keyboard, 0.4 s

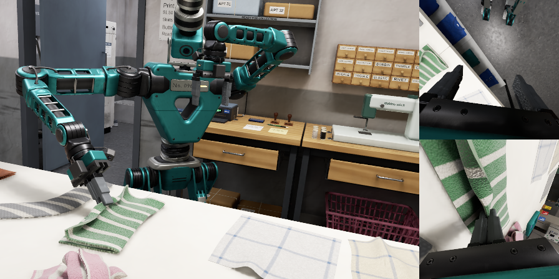R -225 376 824, 57 68 -47, 69 -70 -19, 5. L 15 144 1113, 0 100 0, 88 0 47, 94. Camera 415, 2 23 97, 100 -9 0

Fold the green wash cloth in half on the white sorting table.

R> a2 f1 w1 z15
